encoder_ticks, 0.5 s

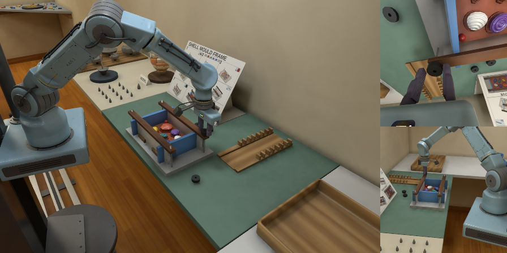R joints 39 47 27 89 -41 60 -34, 589 -216 125, -1 0 -100, -26 97 0, 36. Torso joints 509. Base. Camera 265 -961 657, 29 78 -55, 94 -35 0
2489,2577,2353,3058,1583,2728,1661,36,509,0,0,2048

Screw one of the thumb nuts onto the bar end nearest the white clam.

2587,2606,2490,3076,1441,2765,1029,36,509,0,0,2048
